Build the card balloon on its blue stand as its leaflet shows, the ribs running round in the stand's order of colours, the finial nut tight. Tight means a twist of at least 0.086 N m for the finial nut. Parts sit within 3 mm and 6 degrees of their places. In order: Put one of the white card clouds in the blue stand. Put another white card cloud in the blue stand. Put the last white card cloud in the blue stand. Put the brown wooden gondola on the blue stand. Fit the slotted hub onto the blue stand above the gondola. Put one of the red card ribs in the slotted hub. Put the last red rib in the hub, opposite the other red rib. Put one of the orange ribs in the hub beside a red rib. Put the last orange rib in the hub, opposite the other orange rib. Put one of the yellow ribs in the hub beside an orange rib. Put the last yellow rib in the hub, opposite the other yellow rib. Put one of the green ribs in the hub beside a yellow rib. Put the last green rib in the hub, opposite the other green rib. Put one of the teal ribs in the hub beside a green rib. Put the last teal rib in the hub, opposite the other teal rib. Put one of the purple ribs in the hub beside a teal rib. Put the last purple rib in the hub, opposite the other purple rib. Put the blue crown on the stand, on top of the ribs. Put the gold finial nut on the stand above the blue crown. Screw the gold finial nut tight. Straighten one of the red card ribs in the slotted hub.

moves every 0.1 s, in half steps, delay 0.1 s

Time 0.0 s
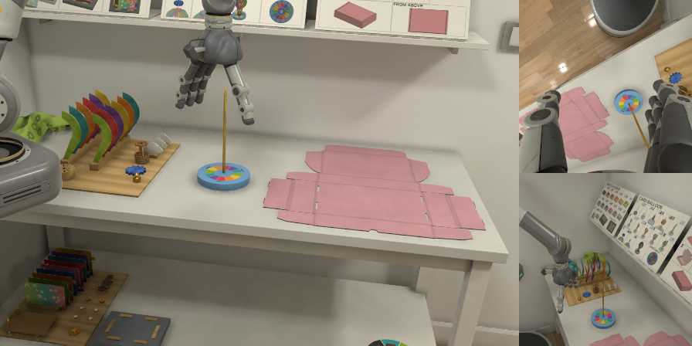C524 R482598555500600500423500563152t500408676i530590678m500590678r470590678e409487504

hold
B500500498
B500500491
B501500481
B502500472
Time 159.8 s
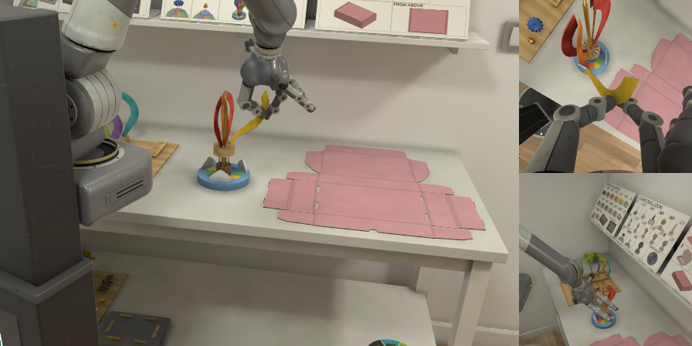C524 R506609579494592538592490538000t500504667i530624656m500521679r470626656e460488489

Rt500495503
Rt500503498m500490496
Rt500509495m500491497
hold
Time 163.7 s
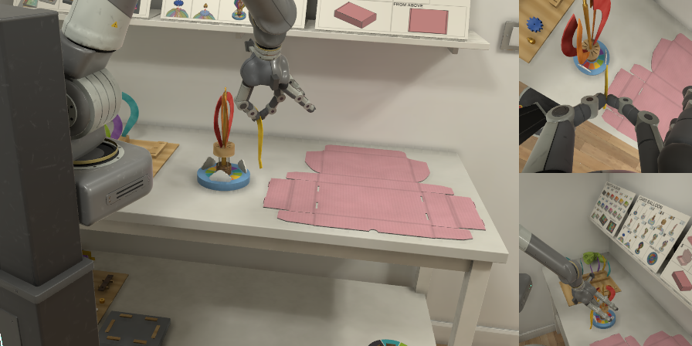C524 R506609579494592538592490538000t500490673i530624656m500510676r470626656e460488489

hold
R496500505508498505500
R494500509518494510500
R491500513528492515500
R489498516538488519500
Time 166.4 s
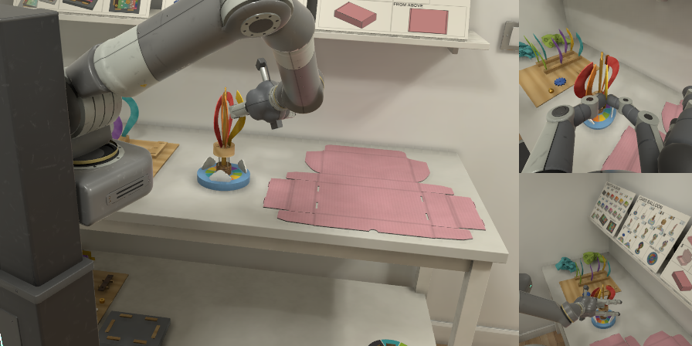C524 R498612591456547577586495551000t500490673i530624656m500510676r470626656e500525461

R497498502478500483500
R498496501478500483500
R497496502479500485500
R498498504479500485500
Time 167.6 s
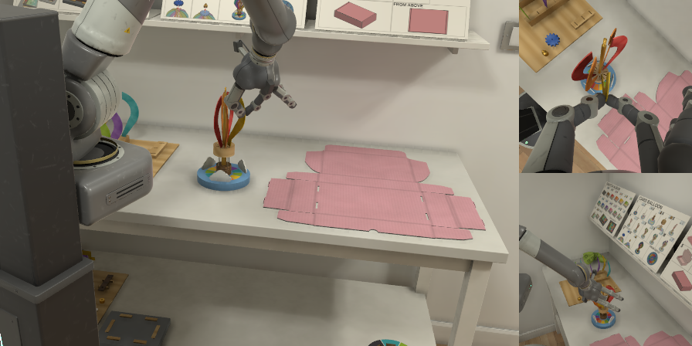C524 R497612592481588543583491555000t500489674i530624656m500509675r470626656e469492494

R497492499495502496500
R495492492501512502500
R489496486505520504500
R482502483508526505500
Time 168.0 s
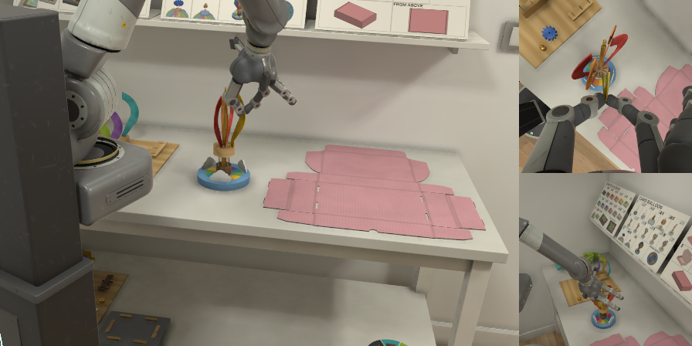C524 R497610591486591539585491552000t500489674i530624656m500509675r470626656e463489497

R485506484509526504500
R491506489506516501500
hold
hold
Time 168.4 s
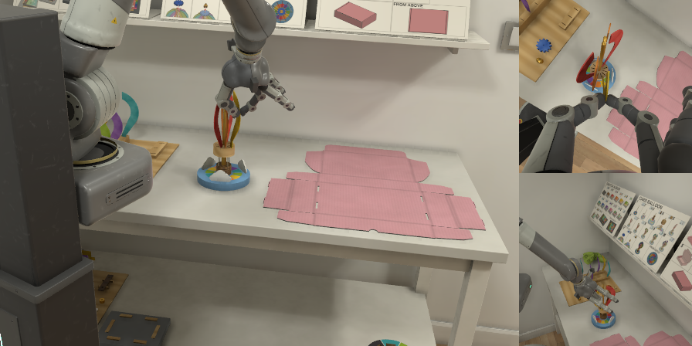C524 R494611588491588546593490536000t500489674i530624656m500509675r470626656e456487494

hold
hold
R500490500501498502500
R500482500502498503500
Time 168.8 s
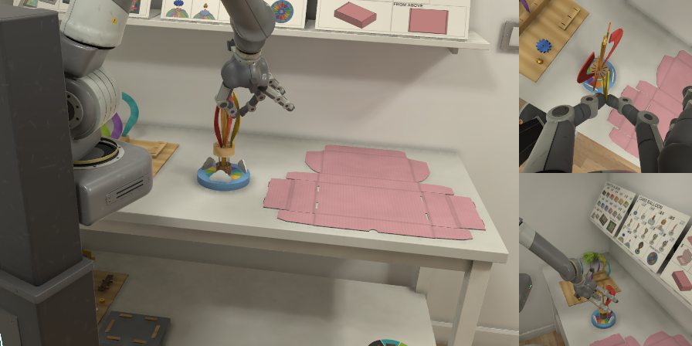C524 R494611588491588546593490536000t500489674i530624656m500509675r470626656e456487494

R502492499506500506500
R503506501510498508500
R504510500511496510500
R504508500511498510500
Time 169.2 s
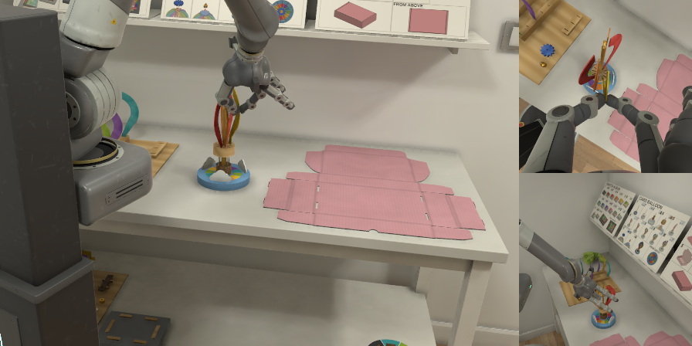C524 R494609588487586549592493537000t500489674i530624656m500509675r470626656e459487492

R502506499509498506500
R500504500507498503500
hold
R502502499
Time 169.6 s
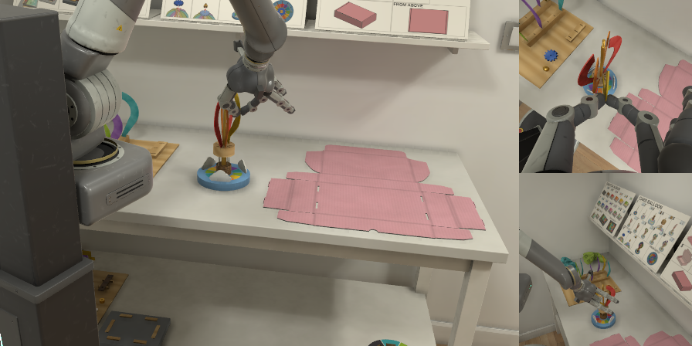C524 R494611589482582554592495539000t500489674i530624656m500509675r470626656e465490488

hold
R500500500
hold
hold
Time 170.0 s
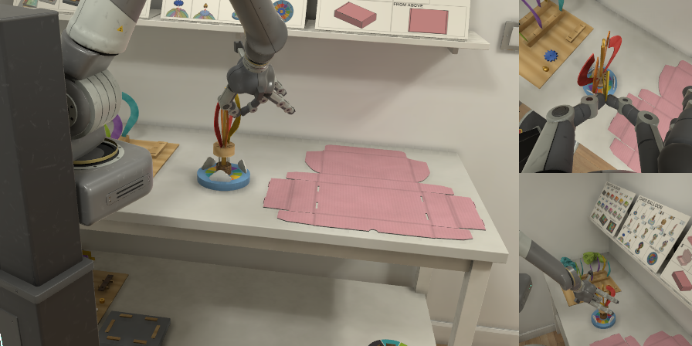C524 R495611589482582555592495539000t500489674i530624656m500509675r470626656e466490488

R502500499501500502500
R502500499502498503500
R500506500
R498510501
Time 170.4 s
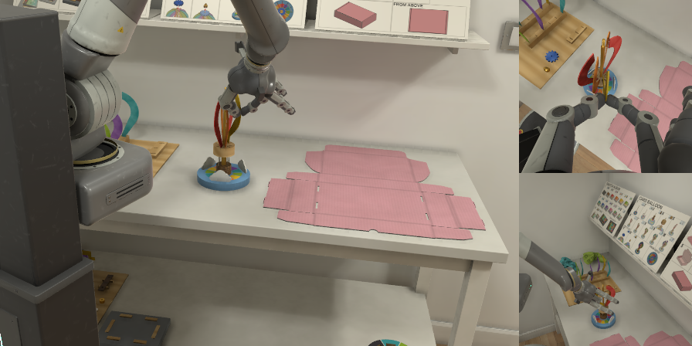C524 R495611588480581555592495539000t500489674i530624656m500509675r470626656e467491487

R500510500
R502506499
R502502496
R501502494499500498500
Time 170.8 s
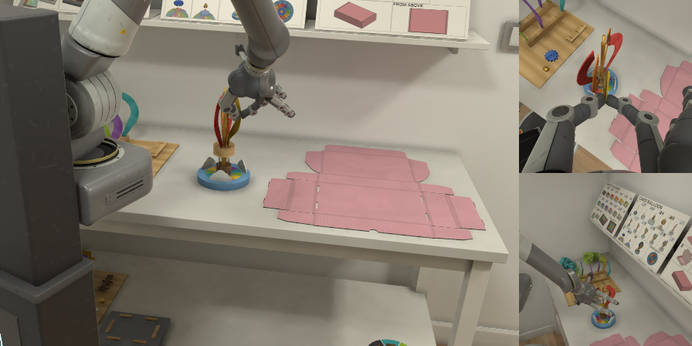C524 R495613588480581555592496539000t500489674i530624656m500509675r470626656e469492487

R503500493
R503500493
R503500493497500499500
R503500498497498499500
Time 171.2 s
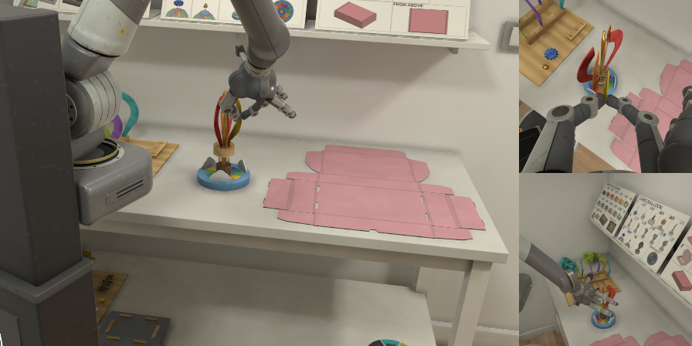C524 R495613587481581555592495539000t500489674i530624656m500509675r470626656e468492487

R509496511493482497500
R516494521490466495500
R519496526487460491500
R513496528486462490500
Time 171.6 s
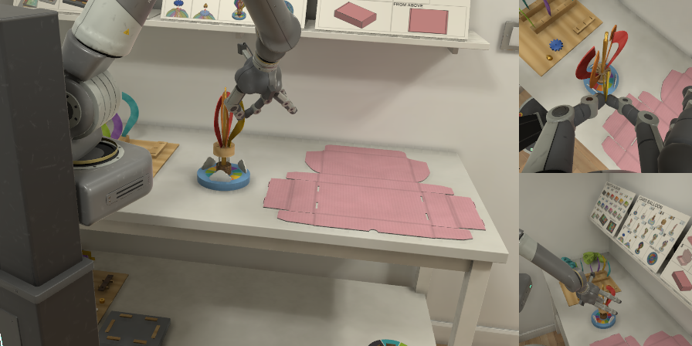C524 R498612589475585546584495555000t500489674i530624656m500509675r470626656e471493491

R495490527482478486500
R481488526478494481500
R477490524481500481500
R485496517487500487500
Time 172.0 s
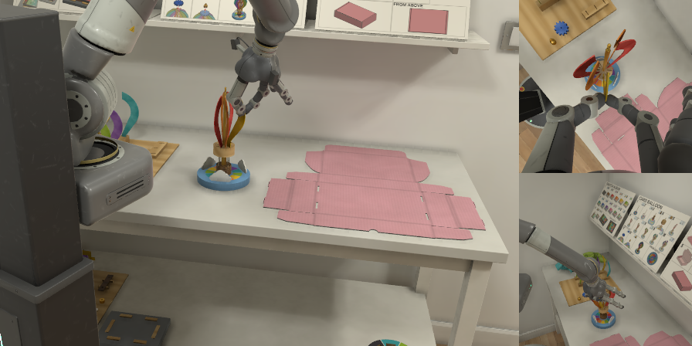C524 R496611595479593531574495567000t500489674i530624656m500509675r470626656e470493501

hold
R498500501
R497498499499500498500
hold
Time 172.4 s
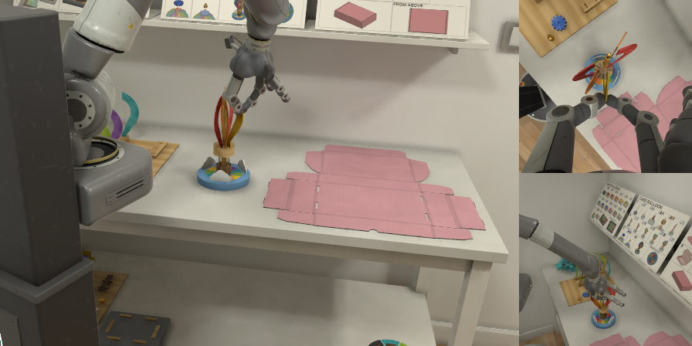C524 R495611596483595527574495567000t500489674i530624656m500509675r470626656e467492505

hold
R500502500503498501500
R501504502504496502500
R502504503505492504500
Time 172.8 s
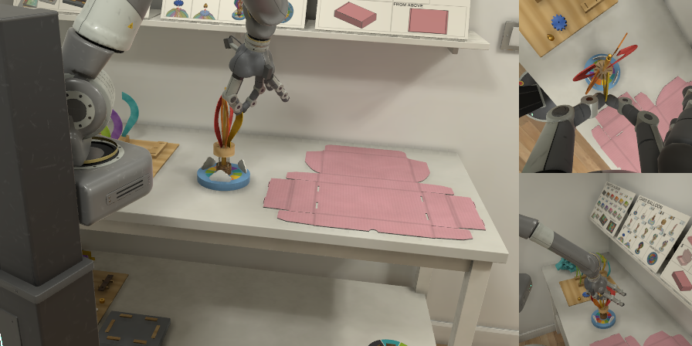C524 R495611596483595527573494568000t500489674i530624656m500509675r470626656e467492505

R505502504508488505500
R507502503508484505500e533516484
R507504503508482505500
R509504506506482506500
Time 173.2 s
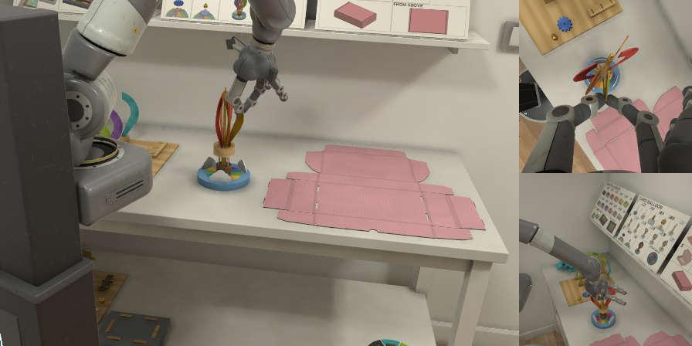C524 R496611597477593530566493575000t500489674i530624656m500509675r470626656e472495503

R508502509506482506500
R506504506503488505500
R504504502502492503500
R501506502503496505500
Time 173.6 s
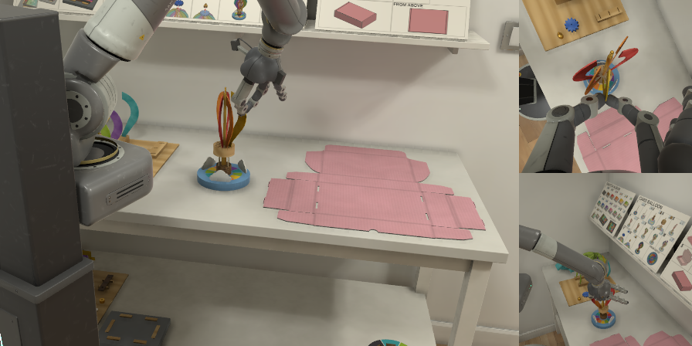C524 R497612598470591530558493581000t500489674i530624656m500509675r470626656e479499502

R501508502505500508500
R502510499506500510500
R502510499507500507500
R499508498505502504500
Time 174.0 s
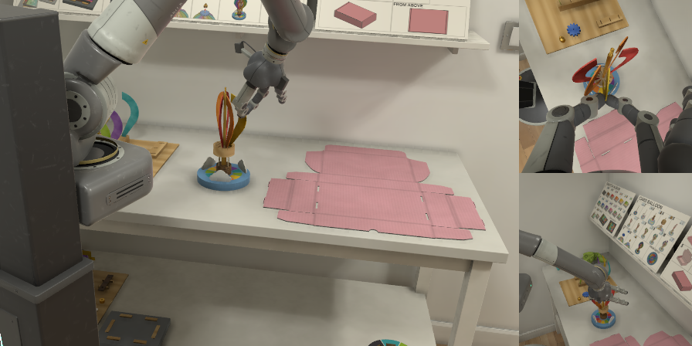C524 R498614599464587533557493582000t500489674i530624656m500509675r470626656e484502501

R496504498501504502500
hold
hold
hold
